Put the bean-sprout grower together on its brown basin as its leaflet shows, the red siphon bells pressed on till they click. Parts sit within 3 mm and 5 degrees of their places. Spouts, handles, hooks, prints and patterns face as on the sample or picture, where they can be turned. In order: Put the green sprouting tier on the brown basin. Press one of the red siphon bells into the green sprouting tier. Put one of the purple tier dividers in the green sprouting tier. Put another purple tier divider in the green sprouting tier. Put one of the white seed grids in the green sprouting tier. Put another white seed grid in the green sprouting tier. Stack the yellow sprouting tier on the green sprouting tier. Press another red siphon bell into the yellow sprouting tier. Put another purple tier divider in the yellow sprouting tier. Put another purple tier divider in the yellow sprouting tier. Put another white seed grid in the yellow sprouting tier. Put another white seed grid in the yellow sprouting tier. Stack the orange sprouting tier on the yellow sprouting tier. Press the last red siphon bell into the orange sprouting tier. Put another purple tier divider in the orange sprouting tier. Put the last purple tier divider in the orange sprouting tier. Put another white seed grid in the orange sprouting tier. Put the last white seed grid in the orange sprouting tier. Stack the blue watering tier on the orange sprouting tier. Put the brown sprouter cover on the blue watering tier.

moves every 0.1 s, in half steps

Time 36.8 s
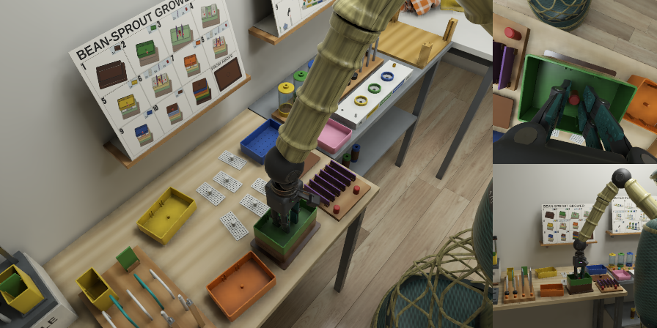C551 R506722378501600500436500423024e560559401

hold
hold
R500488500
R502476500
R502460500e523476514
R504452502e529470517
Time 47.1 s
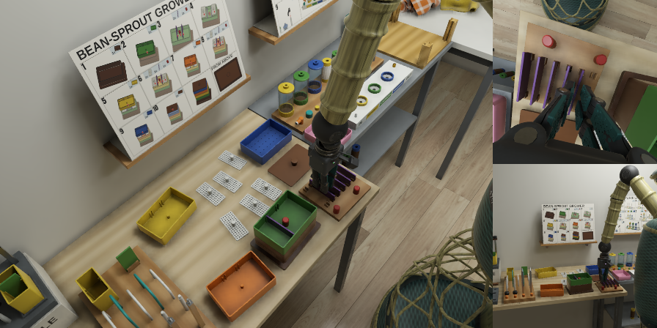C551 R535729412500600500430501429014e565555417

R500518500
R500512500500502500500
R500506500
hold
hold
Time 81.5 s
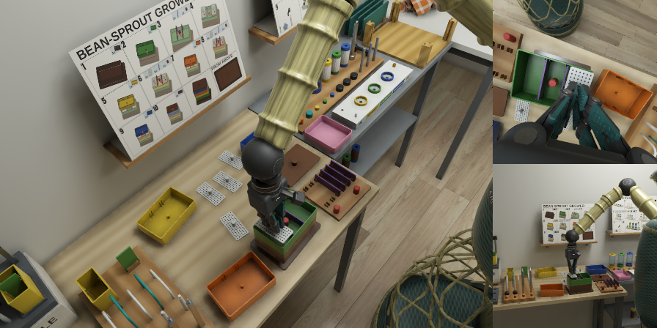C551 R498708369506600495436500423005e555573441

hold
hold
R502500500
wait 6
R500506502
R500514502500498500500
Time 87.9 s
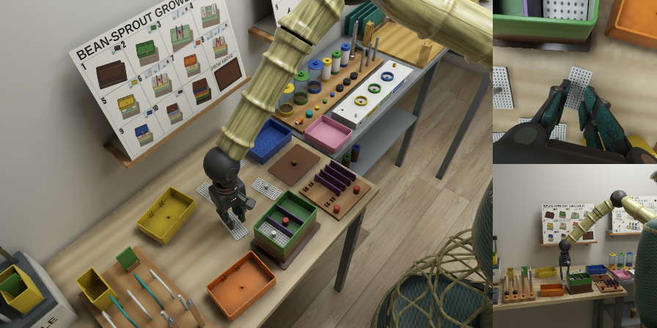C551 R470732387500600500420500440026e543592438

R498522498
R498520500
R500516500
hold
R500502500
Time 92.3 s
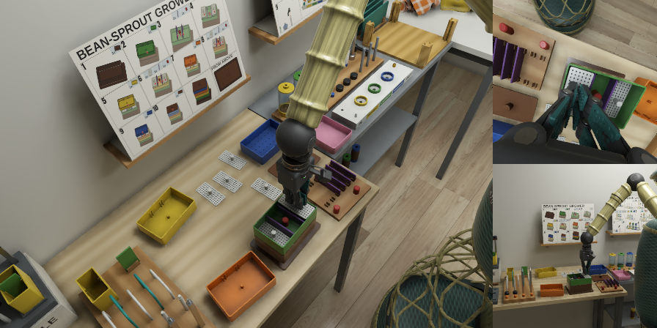C551 R514712388502600499436500423005e565564449

R502512500
R500518500e489508493
R500524500e486514497
R500528500e485514493
R500524500
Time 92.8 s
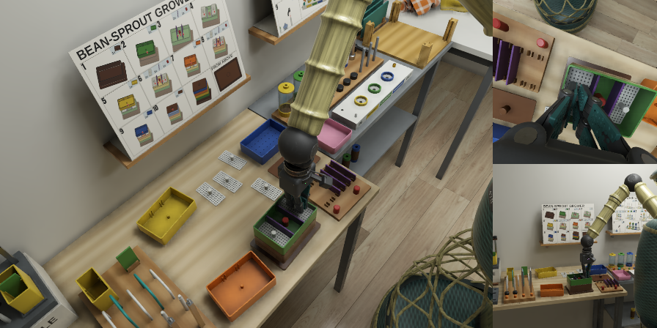C551 R514718388501600500436501423005e562566445

R500516500500500502510
R500508498500500502503
R500502500500500500506
hold
R498502498
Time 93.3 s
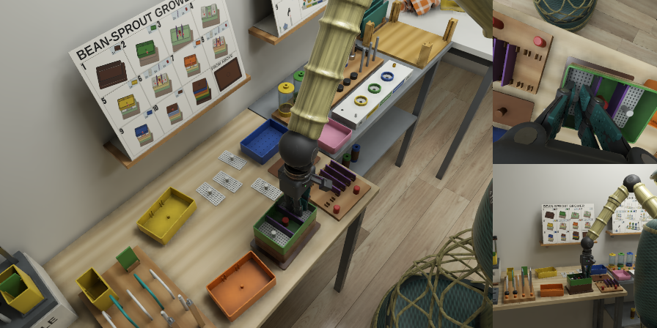C551 R514720388500600500436500423012e561567444

R500500498
hold
hold
hold
hold
hold
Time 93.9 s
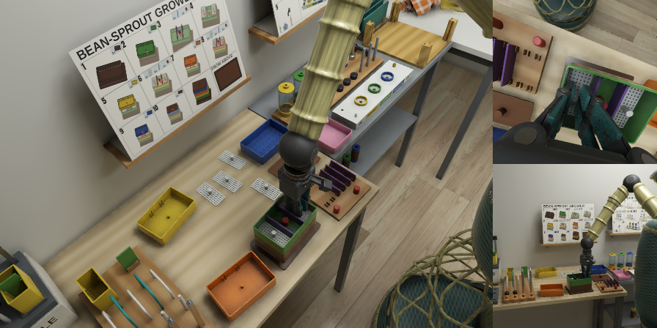C551 R514720388500600500436500423012e561567444

R500488500
R500474500
R496460500
R488454501500496500500e522488524
R465462505500488500500e509506533
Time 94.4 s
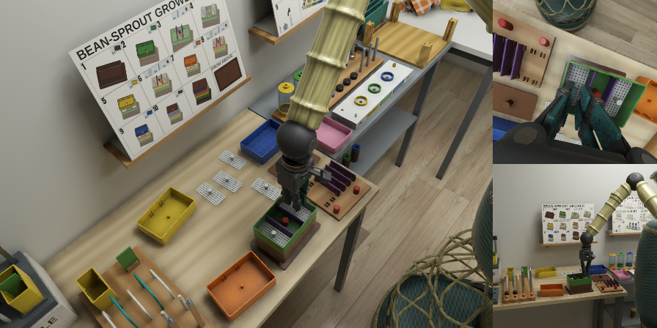C551 R512711388500600500438500422012e565564447

R443478507500478500540e491526531
R429492509500470500540e479538528
R427496507502466502540e476544524
R431498508502466502540
R435502508502464502540
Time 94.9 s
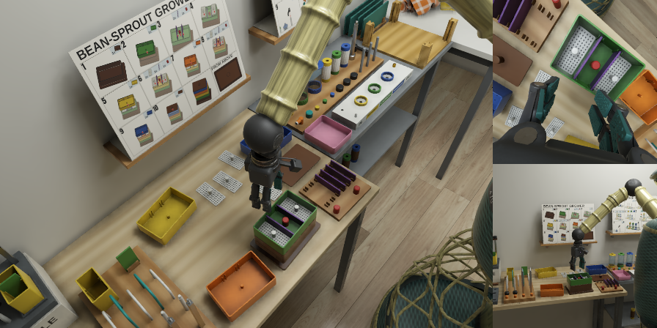C551 R493709390500600501463501407076e560574455

R437504508502464502540
R439504506500464502524e477544512
R441506506500466502500e477546514
R443508507502466502500e477544508
R445510507502464502500
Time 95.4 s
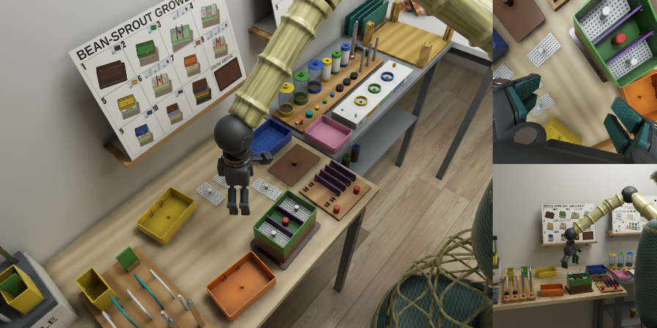C551 R477711392499600501497501400112e554586457

R445512505502464502500
R445512507502466502500
R447512507502466502500
R445514505502464502500e476546498
R445516505502464500500
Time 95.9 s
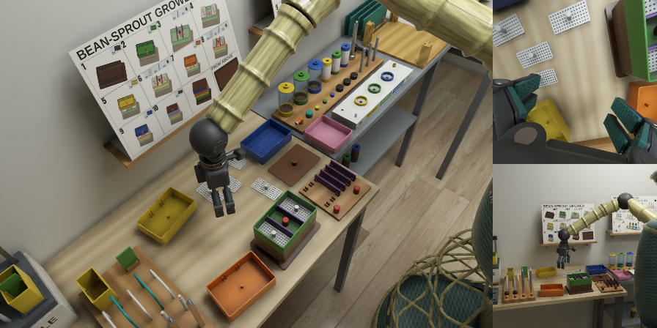C551 R461714394498600502531502405112e547597457

R443518507502466500500
R443518507502466502500
R443518505502464502500
R441518506502464502500e477550486
R437518508502466502500e475554484
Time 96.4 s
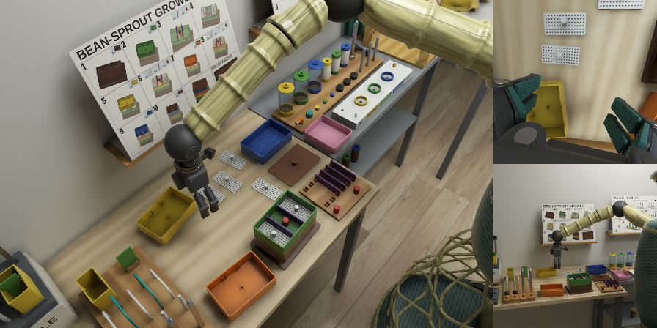C551 R445719396497600502561503421112e541610453

R435520508502466502500e474554475
R429520507502466502500e473554465
R429524507504466502500e470562459
R435524506504472502500
R447526505502480502500
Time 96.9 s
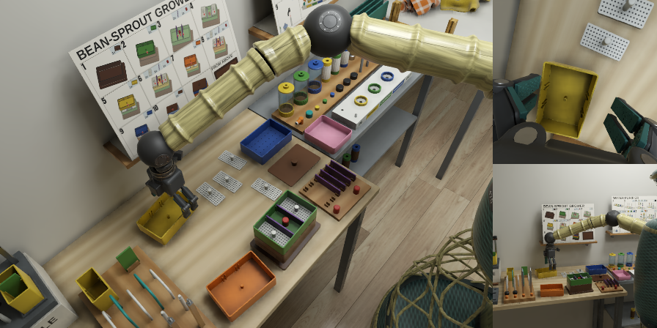C551 R427725398496600503581505442112e533627444

R468520503502488502500
R488518501
hold
R500502500
hold
hold
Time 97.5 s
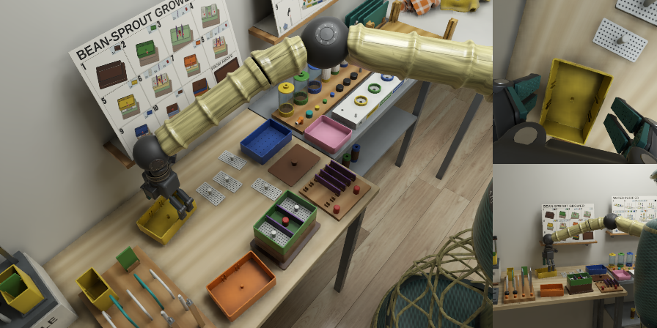C551 R424729398496600503583506445112e532632440

hold
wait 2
R500510500
R500518500
R498526500
R498526500
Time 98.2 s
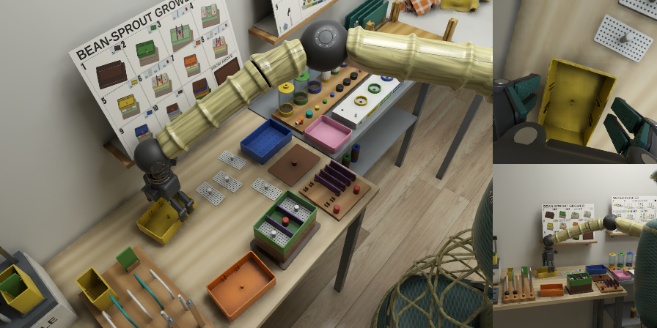C551 R424732399496600503583506445112e531634439

R500524500
R500520500
R500514500
hold
R500500498
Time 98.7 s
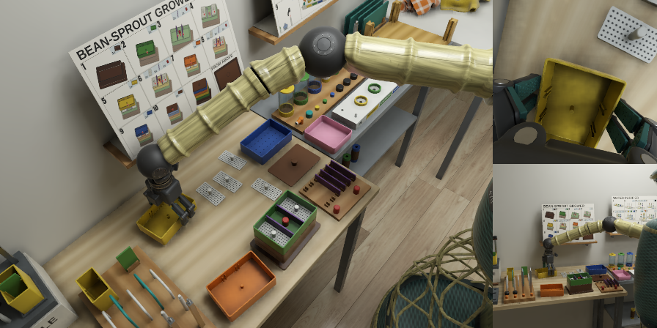C551 R423737399496600503583506445112e531637438

R500500498500500500480
R500500500
hold
hold
R500498498
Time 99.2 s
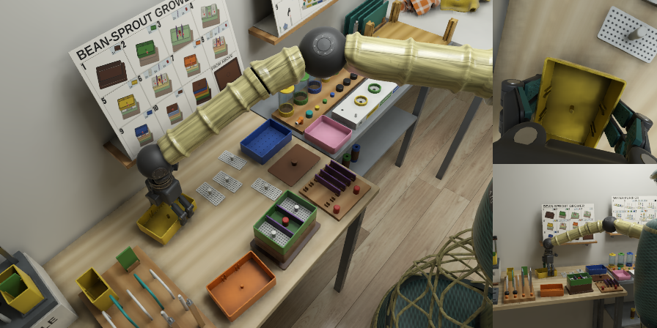C551 R424737399496600503583506445100e531637438

R500488498e503500508
R504474498e505488513
R518452498
R537434491
R557428487498502500500
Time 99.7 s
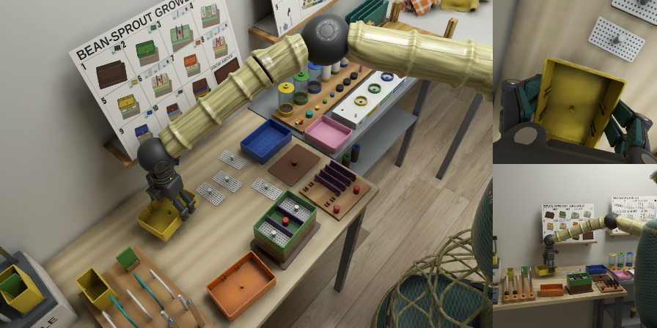C551 R427728398495600504583506445100e533628443

R574434483e533420551
R584442482500502498500e535424550
R590448478500504498500e536428544
R597456475498504498500e538430540
R599462477498504498500e539432534
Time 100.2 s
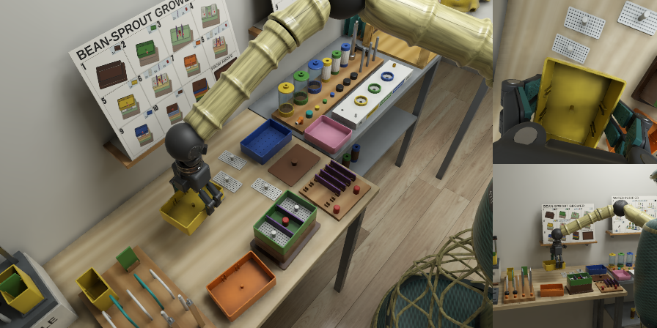C551 R448714393495600504582506443100e543607455

R601466477500504498500e537440530
R601470475500504498500e536446525
R601476475498506498500e536448523
R603478476498506498500e534450519
R603484478500504498500e531456515
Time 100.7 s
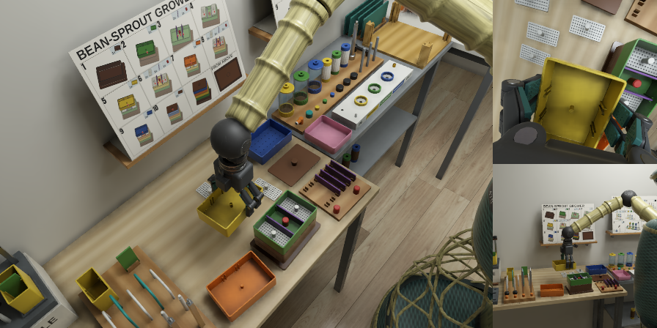C551 R478706386495600503579506439100e553591462

R603490476500504498500e529458511
R599496475e526464506
R591500476498504498500e522470502
R574504483e516478502
R555508487500502498500e508488499
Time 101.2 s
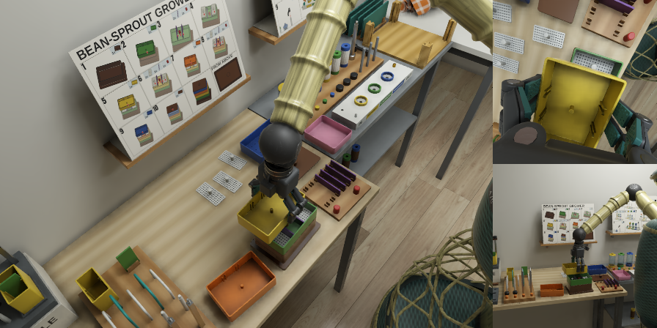C551 R503705380495600503577506436100e559582463

R533514493
R515516495
R502510498
R500502500
hold
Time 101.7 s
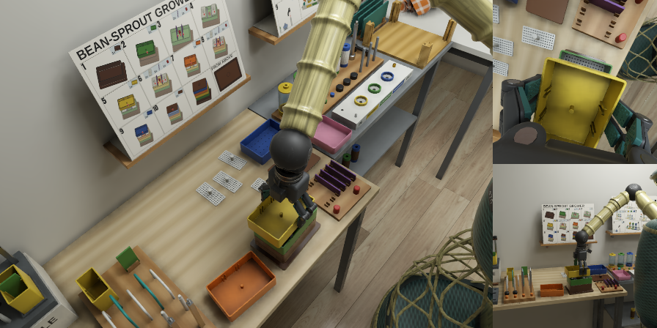C551 R507709380496600504576505436100e559582462

hold
hold
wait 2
R506504505
R509508509
R511512511
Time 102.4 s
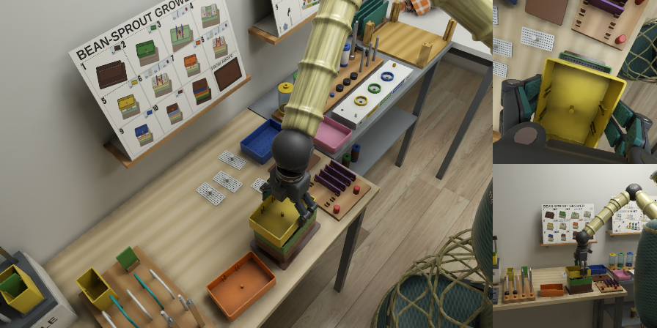C551 R508710381496600504576505436100e559582463

R511512511502500500500
R509510507
R504506502
R500506500
R500508500
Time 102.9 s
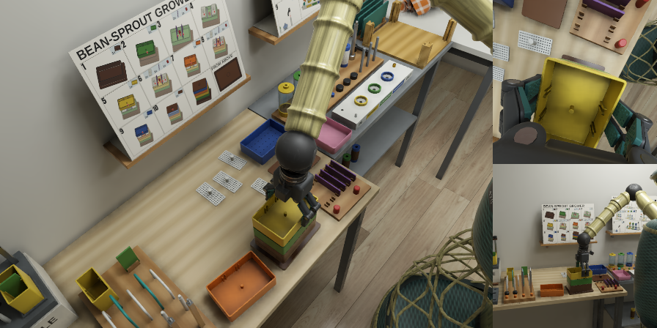C551 R510712382496600505576506436100e559582463

R500506500
R500504498500500500512
R500502498
hold
hold
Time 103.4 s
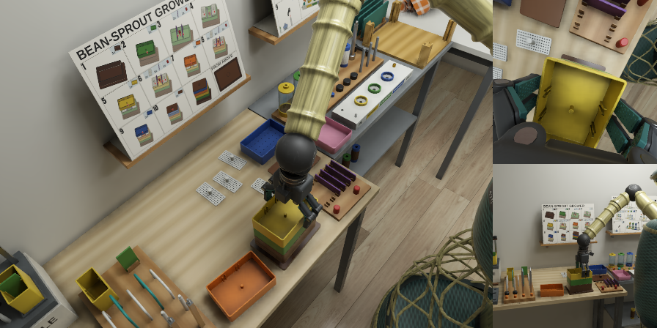C551 R510714382496600505576506436112e558583462

hold
hold
R500488498e503498508
R500472498e511492511
R500456500e519482512
R504448502
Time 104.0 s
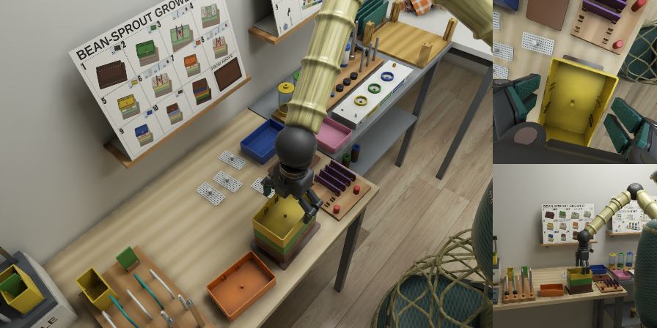C551 R510707382496600505576506436112e561581464

R516448505500502500500
R531458511498506500460
R558472522496512498460e543478536
R577486531496518496460e548480545
R587500534496522496460e548482543
